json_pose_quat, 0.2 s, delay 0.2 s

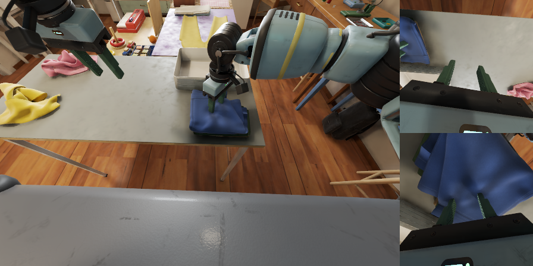R 549 -46 53, 0 0 -100, -79 61 0, 50. L 498 245 218, 17 -4 -98, 17 99 -1, 50. Base. Camera 202 2 427, 51 2 -86, 4 -100 0
{"right": {"position": [0.549, -0.046, 0.053], "rotation": [0.001, 0.440, -0.898, 0.001], "gripper": 0.050}, "left": {"position": [0.498, 0.245, 0.218], "rotation": [0.088, 0.084, 0.993, -0.014], "gripper": 0.050}, "base": [0.000, 0.000, 0.000]}

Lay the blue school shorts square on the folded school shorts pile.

{"right": {"position": [0.549, -0.046, 0.071], "rotation": [0.000, 0.440, -0.898, 0.002]}}
